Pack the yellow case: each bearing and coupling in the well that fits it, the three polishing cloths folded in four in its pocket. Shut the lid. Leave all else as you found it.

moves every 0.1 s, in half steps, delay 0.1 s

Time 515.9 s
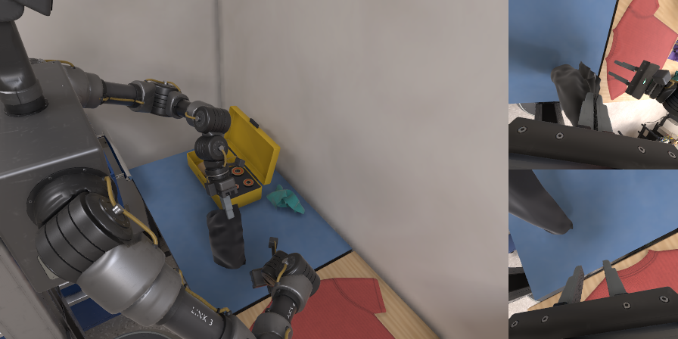C541 R516746408487588545596500527033e507676319 L489708436525589462546454424002e432651508

L467528499
L464526511
L464520523499500498500
L466516534
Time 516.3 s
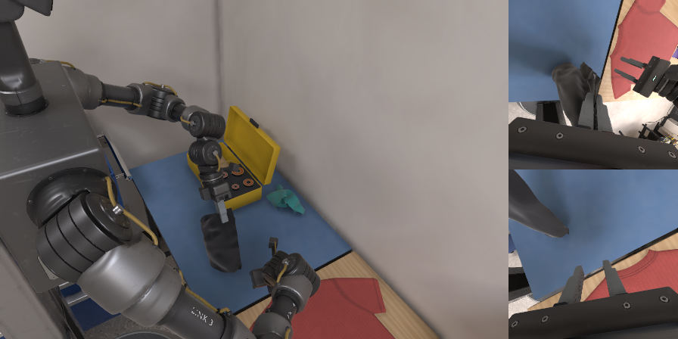C541 R516746408487588545596500527033e507676319 L482713436525589462546455424002e425655510

L468512539496500499500
L468512539
L471510538498500499500
L471512538499500498500
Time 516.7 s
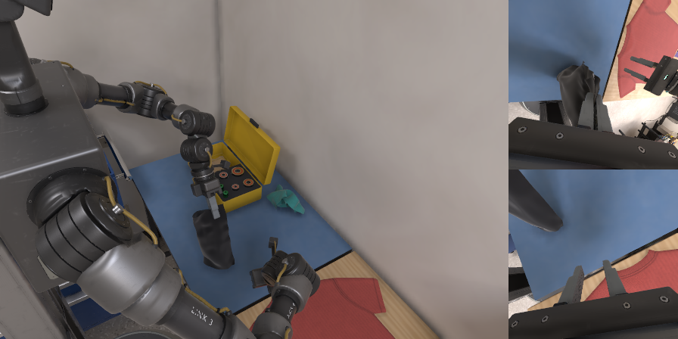C541 R516746408487588545596500527033e507676319 L476716444526588460545453425002e415656516

L471518538
L473522536497500497500
L476528533496500499500
L479534532496500499500
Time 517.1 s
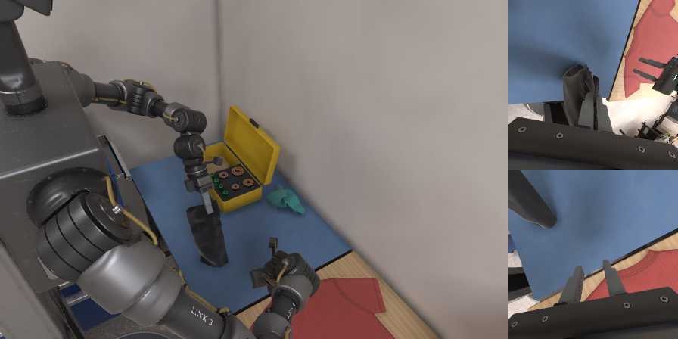C541 R516746408487588545596500527033e507676319 L470720452527587459544451425002e404657520

L482536528497500497500
L482536528497500497500
L480536528497500497500
L479538530497500497500
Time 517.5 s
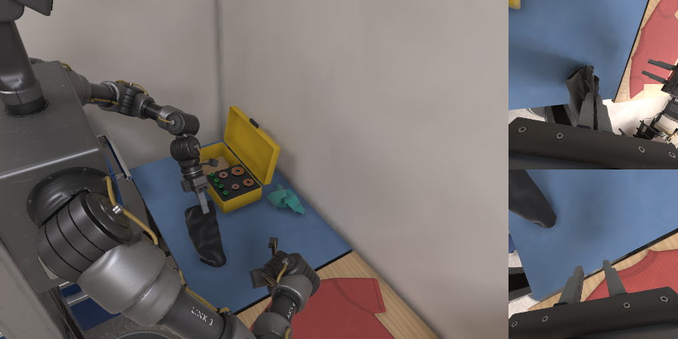C541 R516746408487588545596500527033e507676319 L467727457528585457544448426002e395660522

L480536528497500497500e465502507
L481536530497500497500
L482538526494500498500
L484540527492500498500
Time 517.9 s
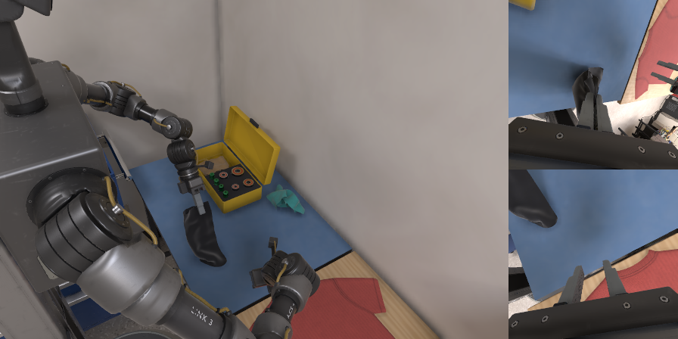C541 R516746408487588545596500527033e507676319 L463734463530584455542446427002e390660523

L487538523493500496500
L485540525495500496500
L485540525494500498500
L485542525492500498500
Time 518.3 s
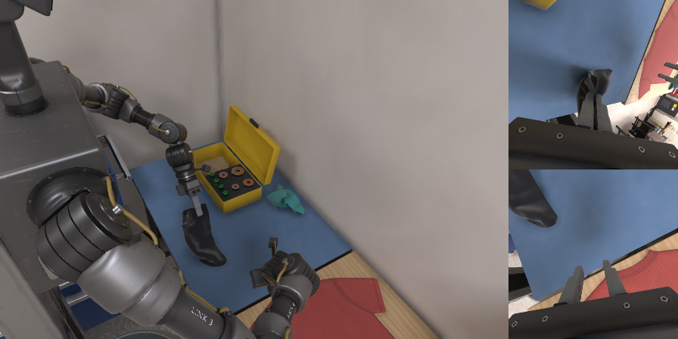C541 R516746408487588545596500527033e507676319 L459743468531581450541441430002e384663522

L485542523492500498500
L485540523493500496500
L487538523493500496500
L485540523493500496500
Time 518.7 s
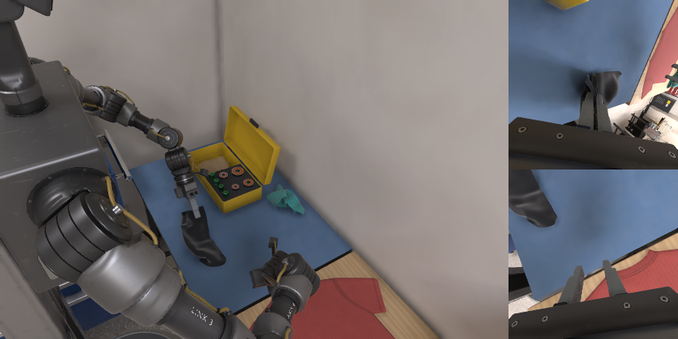C541 R516746408487588545596500527033e507676319 L457751473533577446540437434002e381665520

L488540522493500496500
L488540522493498494500
L488536520493498496500
L489530516495500496500
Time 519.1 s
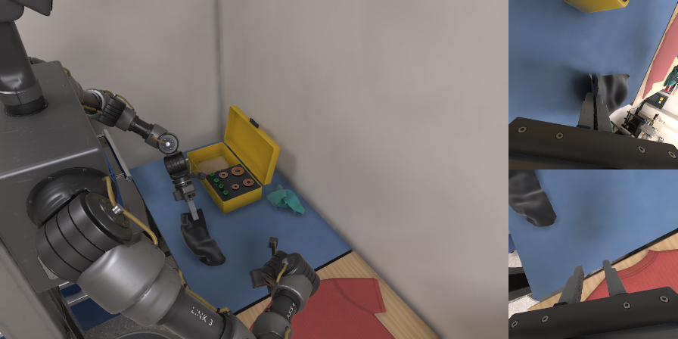C541 R516746408487588545596500527033e507676319 L454759478536573442538432437002e381668518

L492522512497500497500
L493516509497500497500
L496510505
hold
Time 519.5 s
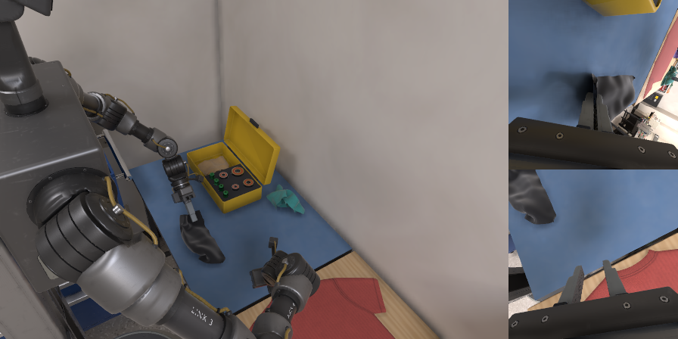C541 R516746408487588545596500527033e507676319 L453763480537571440536429439002e382669516

hold
hold
L498498501500500500507
L498496501500500500514
L497494503
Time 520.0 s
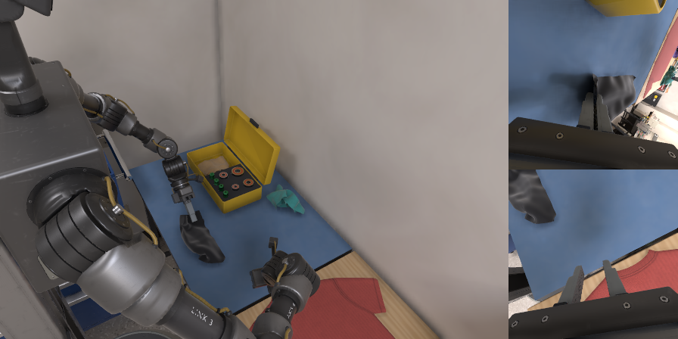C541 R516746408487588545596500527033e507676319 L452764480537570440536429440010e382670516

R498500501 L499494504500500500507
R488500513496506499500 L495488511
R474502528492514498500 L491482516
R462504541488518497500 L488478522
